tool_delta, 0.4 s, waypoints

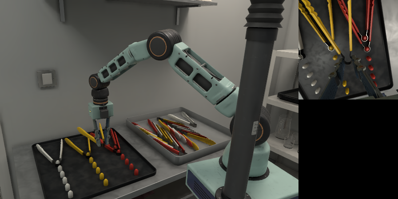R -199 514 953, 1 100 0, 86 -1 50, 24. Base. Camera 614, 1 31 95, 100 -3 0

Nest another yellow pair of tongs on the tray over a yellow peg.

R497445521501501500476 B500500500
